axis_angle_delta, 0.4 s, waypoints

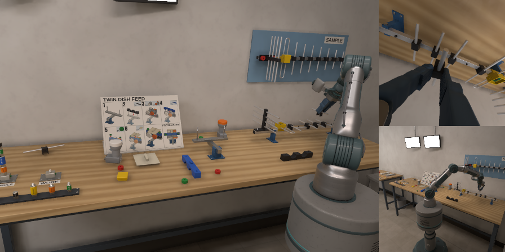R 400 -623 188, 50 -10 -86, 26 97 3, 20. Base. Camera -308 1120 631, 69 -64 -33, -66 -75 5

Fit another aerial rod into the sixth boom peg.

position: -2.0 -11.2 -4.6; rotation: -0.08 -0.03 -1.00 5.7; gripper: 1.1
base: 0.0 0.0 0.0
